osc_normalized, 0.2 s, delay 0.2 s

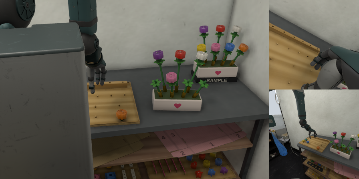R 454 -196 158, -1 4 -100, 86 -51 -3, 51, tips 15 14 125, 24 80 126, 6 80 125. Base. Camera -433 -96 669, 83 -23 -51, -26 -97 2

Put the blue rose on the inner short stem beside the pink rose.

[0.086, 0.254, -0.148, -0.020, 0.000, 0.185, -0.06, 0.000, 0.000, 0.000, 0.000, 0.000, 0.000, 0.000, 0.000, 0.000, 0.000, 0.000, 0.000]
